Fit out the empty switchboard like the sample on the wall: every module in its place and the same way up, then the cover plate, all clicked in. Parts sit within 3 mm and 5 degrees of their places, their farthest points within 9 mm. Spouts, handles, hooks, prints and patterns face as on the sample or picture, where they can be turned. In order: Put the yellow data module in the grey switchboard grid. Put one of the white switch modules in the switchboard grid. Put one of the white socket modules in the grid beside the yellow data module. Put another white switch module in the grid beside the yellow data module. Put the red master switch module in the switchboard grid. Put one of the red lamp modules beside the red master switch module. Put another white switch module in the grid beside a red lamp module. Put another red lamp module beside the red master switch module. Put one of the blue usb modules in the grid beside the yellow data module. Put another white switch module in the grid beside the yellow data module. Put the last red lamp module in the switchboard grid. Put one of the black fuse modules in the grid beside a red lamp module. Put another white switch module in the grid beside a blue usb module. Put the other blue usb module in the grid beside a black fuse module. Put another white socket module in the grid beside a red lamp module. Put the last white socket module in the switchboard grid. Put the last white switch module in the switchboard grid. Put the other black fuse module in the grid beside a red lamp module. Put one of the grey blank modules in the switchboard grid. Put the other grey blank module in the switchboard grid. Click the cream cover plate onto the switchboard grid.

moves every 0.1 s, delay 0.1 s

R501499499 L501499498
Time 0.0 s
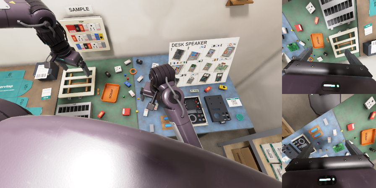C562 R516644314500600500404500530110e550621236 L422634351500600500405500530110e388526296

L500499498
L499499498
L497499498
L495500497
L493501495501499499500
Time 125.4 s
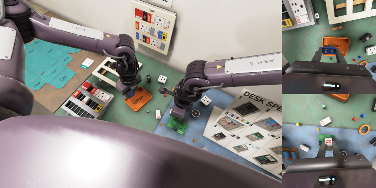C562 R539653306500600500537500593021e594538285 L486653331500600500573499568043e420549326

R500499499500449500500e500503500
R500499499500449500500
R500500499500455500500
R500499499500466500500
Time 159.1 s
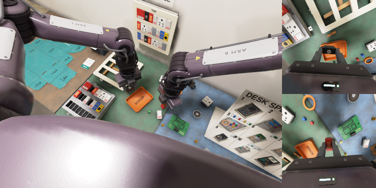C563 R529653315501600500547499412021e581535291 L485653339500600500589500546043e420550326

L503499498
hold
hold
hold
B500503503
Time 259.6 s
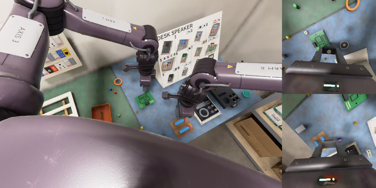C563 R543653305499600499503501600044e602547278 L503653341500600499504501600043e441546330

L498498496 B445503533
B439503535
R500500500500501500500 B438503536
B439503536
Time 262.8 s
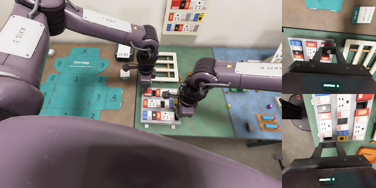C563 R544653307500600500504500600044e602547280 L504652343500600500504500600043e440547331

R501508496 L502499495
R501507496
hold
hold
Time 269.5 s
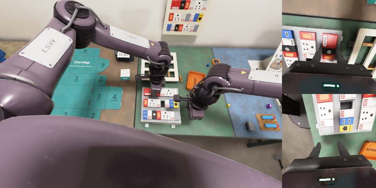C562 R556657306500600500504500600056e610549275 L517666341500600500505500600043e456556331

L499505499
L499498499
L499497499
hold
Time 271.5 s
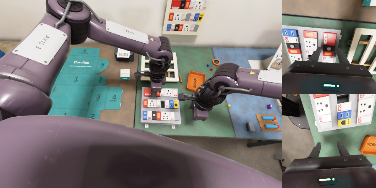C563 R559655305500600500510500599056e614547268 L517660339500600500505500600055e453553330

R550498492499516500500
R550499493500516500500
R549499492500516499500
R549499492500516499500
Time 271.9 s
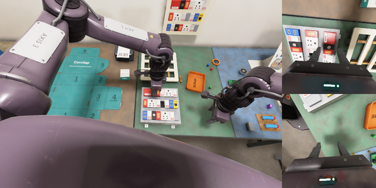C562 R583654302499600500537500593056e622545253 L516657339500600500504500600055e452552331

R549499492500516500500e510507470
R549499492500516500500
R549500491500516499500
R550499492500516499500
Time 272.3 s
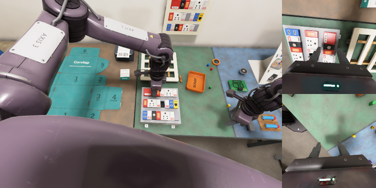C562 R602654299499600500556500583056e627547238 L516657339500600500505500600055e452551331

R548500493500516500500
R547503493500516500500
R543507493500517499500
R534513494500516499500
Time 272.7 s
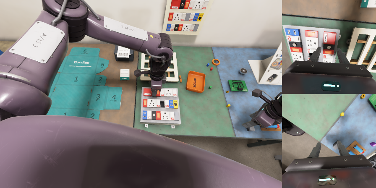C562 R627655295499600500577500564056e628547231 L516657340500600500505500600055e452551331

R524517496500513499500 L499499499
R512516498500509500500
R504512499500508500500
R499506499500516499500
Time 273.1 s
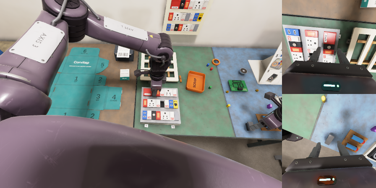C562 R639662294500600500588500547056e628550233 L516657340500600500505500600055e452551331

R499501499501526499500
R499499499501536500500e500502503
R499499499500543500500
R498498500500545500500
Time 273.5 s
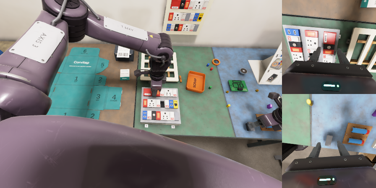C562 R639664293500600500599500511056e628552233 L516657339500600500504500600055e452551331

R498499499500546500500
R499499499500546500500
R499499499500546500500
R498499499500546500500
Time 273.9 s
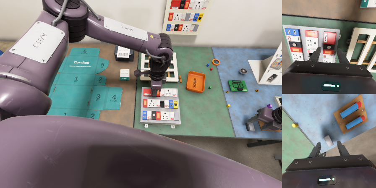C562 R639664294500600500583500445056e628554232 L516657339500600500505500600055e452552331

R499498499500546500500e499501502
R499498499500546500500
R499499500500544500500
R499500499500535500500
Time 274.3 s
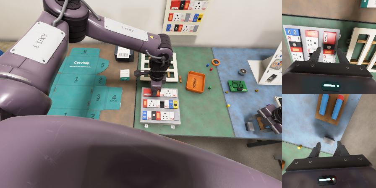C562 R639664294500600501528501404056e628555231 L516658340500600500505500600055e452552331

R499499499500525500500
R499499499500513500500
hold
hold
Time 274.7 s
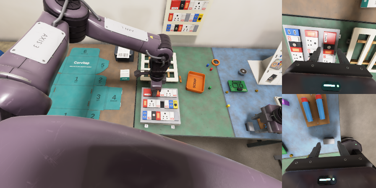C562 R639665294500600500488500401056e628556230 L516658339500600500505500600055e452552331

hold
hold
R498498500 L498499500
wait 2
R498499499 L498499499
hold
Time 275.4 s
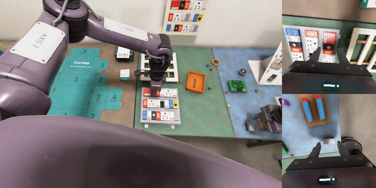C562 R639665294500600500489500401056e628556231 L516658340500600500505500600055e452552331

hold
R499507499
R500515499
R499516499
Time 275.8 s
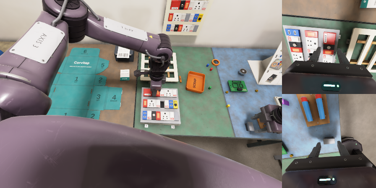C562 R639666294500600500489500401056e628557231 L516658340500600500505500600055e452552331

R499513499
R499507498
hold
hold
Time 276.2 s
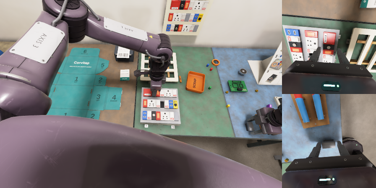C562 R639672293500600500489500401056e627559233 L516658340500600500505500600055e452552331

hold
R499499500500500500460
R499499500500500500460
R498499499500500500460
R498499499
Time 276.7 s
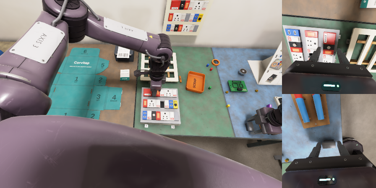C562 R639672294500600500489500401056e627559233 L516658340500600500505500600055e452552331

hold
R499499499500500499460
R499499499500500499490
R499499499500500500490
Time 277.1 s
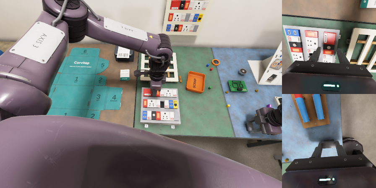C562 R639672294500600500489500401044e627559233 L516658340500600500505500600055e452552331

R499499499500500500490
hold
hold
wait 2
R499491500 L493498501
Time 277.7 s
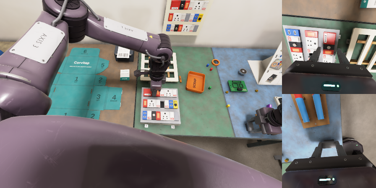C562 R639672294500600500489500401044e627559233 L516658340500600500505500600055e452552331

R498481500 L484496502
R494467501 L470496504
R487457501500499500500 L459497506
R474458505e502493496 L457499507e468493498
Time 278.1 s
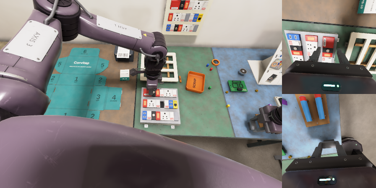C562 R638665294500600500489500401044e627557230 L509657341500600500505500600055e445550331

R462467509e501490505 L462501507
R454481511499499500500 L473502505
R450491513 L485503503
R449498513500499501500 L494502500
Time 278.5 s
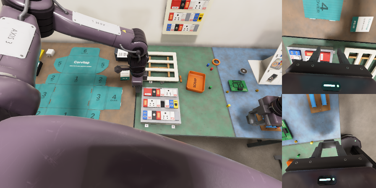C562 R627650297501600501490501401044e629551230 L495656344500600500504500600055e433547330

R449500512 L497501499
R448499512500499500500
R447499513
R447499513500499500500
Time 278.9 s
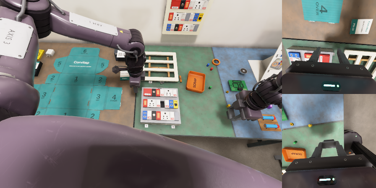C562 R601649303500600500491500400044e626554239 L492657344500600500505500600055e431548330

R447499513e486505537
R448499513500499500500e484502538
R448499513e480499541
R448499512500499500500e476497542
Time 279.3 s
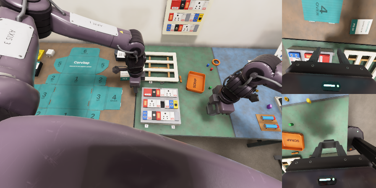C562 R578649309500600500493500400044e621556255 L493658344500600500505500600055e432548329

R448499512e472494542
R449499513e469494540
R448500513501499501500e465495538
R449501512e461496536 L500499499
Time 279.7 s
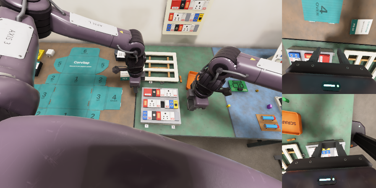C562 R559649315500600500494500400044e609554273 L492657344500600500505500600055e432548329

R450502512500499500500e460499532
R454507511
R462511508500499500500
R477513505
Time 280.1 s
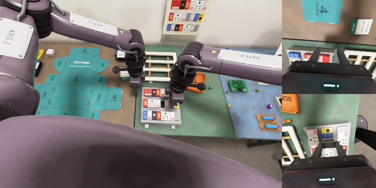C563 R534651321500600500495500400044e592554287 L493657344500600500505500600055e432548329

R490512502
R498507499
hold
hold
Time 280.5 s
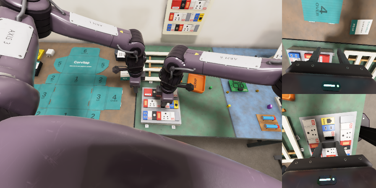C563 R528656323500600500496500400044e586557289 L493657344500600500505500600055e432548329

hold
hold
hold
R502499499 L501499499
hold
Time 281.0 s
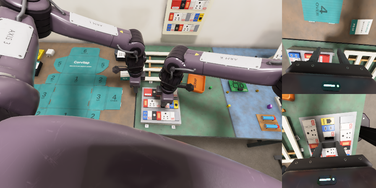C563 R528656323500600500496500400044e586558289 L493657344500600500505500600055e432548329

R502500498
R501500498 L501499498
hold
hold
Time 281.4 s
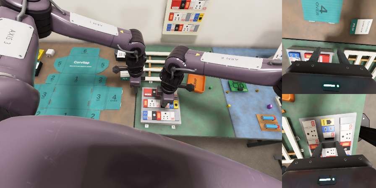C563 R528656323500600500496500400044e587558289 L493657344500600500505500600055e432548329

R500505498
R501511497
R501511497
R501508499
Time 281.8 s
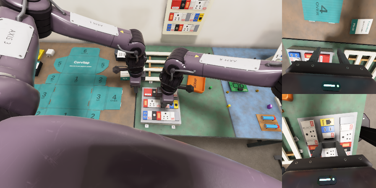C563 R528659322500600500496500400044e586559289 L493657344500600500505500600055e432548329

R501507499
R500507499
R500507499
R500508499
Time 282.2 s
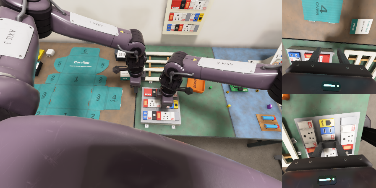C563 R528663322500600500496500400044e586561289 L493657344500600500505500600055e432548329

R500511499
R500513498
R500513498
R500515498
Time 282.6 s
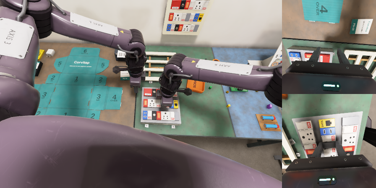C562 R529665323500600500496500400044e585563290 L493657344500600500505500600055e432548330

hold
R500510498
R500504498
R500498498
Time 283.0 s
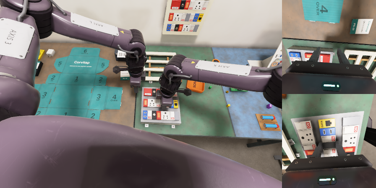C562 R529666323500600500496500400044e585563290 L493657345500600500505500600055e433548331

R499496498
hold
hold
hold
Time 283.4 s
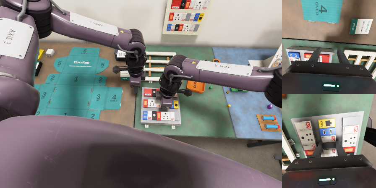C563 R528666322500600500496500400044e585563288 L493657344500600500505500600055e432548329

R499496499500500500512
hold
hold
hold
hold
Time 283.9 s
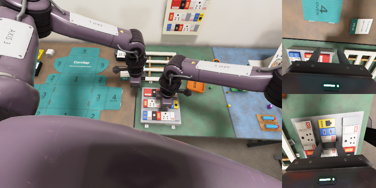C563 R528666322500600500496500400046e585563288 L493657344500600500505500600055e432548329

hold
hold
hold
R501500498
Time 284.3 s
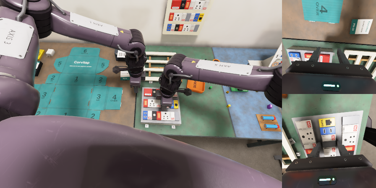C562 R528665322500600500496500400056e585563289 L493657344500600500505500600055e432548329

hold
hold
R501491498 L496496503500498500540
R501483499 L490493508500497500540
R500481499 L480492517500495500540
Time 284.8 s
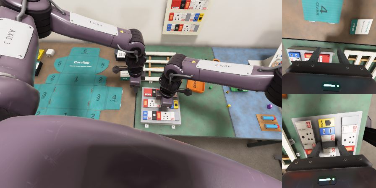C563 R528664322500600500496500400056e586562289 L492657344500600500503500600055e431548329

R499483499e502489501 L470494524500493500540
R500490499 L464497529500493500540
L463499531500493500530
L463499532501492500500e488497496
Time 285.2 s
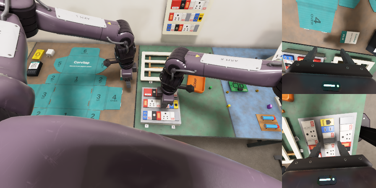C562 R528657322500600500496500400056e587558289 L481655355500600500494500600085e423546327

L464500531501492500500
L468501528500493500500
L472503522500494501500
L481504515501495501500
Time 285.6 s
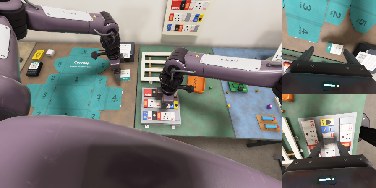C563 R528658322500600500496500400056e587558289 L465656369500600500483500599101e418546325

L490505508501497500500
L497503502
L500500499
hold
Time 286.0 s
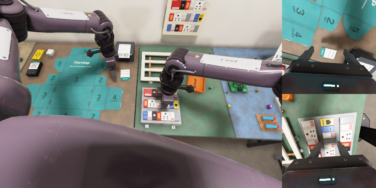C563 R528658322500600500496500400056e587558289 L459658373500600500478500598101e418548325

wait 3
L501498499
hold
hold
L501499498
hold
B500499499
